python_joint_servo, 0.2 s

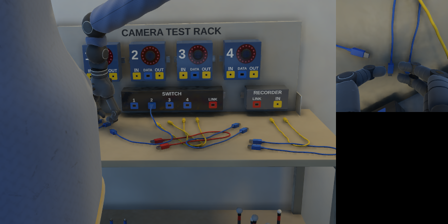R joints 91 23 -114 80 -62 -4 100, 912 -124 827, 16 -1 -99, 67 74 10, 26, tips 0 -25 158, 15 23 160, -15 24 160. Torso joints 753. Camera -501 -284 1294, 95 -5 -30, -6 -100 -3
arm.servo_j([1.581, 0.402, -1.986, 1.388, -1.090, -0.064, 1.744])
arm.gripper.move(0.026)
arm.move_thumb(0.000, -0.025, 0.158)
arm.move_index(0.015, 0.023, 0.160)
arm.move_middle(-0.015, 0.024, 0.160)
torso.move(0.753)

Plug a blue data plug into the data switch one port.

arm.servo_j([1.575, 0.401, -1.986, 1.395, -1.086, -0.080, 1.759])
arm.move_thumb(0.000, -0.026, 0.159)
